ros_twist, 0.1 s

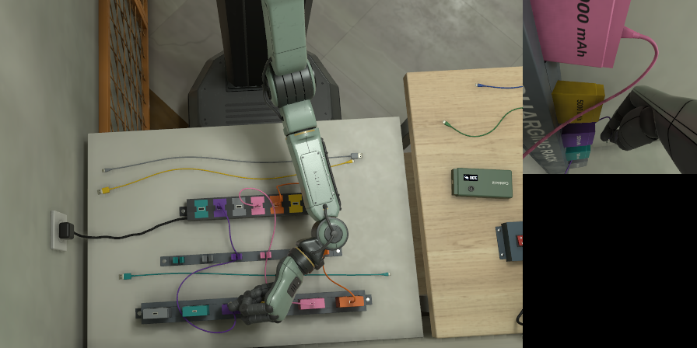R 704 -107 976, 13 -93 -33, 89 -3 45, 0, tips 7 59 144, 25 48 145, 8 53 85, -13 48 77. Base. Camera 668 -54 2269, -20 1 -98, 5 100 0

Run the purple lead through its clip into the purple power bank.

twist: {linear: {x: -0.001, y: -0.010, z: 0.088}, angular: {x: 0.00, y: 0.00, z: 0.00}}
gripper: {position: 0.000}
thumb: {thumb_x: -0.008, thumb_y: -0.157, thumb_z: 0.049}
index: {index_x: -0.029, index_y: 0.145, index_z: 0.048}
middle: {middle_x: 0.000, middle_y: 0.000, middle_z: 0.000}
ring: {ring_x: 0.000, ring_y: 0.000, ring_z: 0.000}
cmd_vel: {linear: {x: 0.000, y: 0.000}, angular: {z: 0.00}}
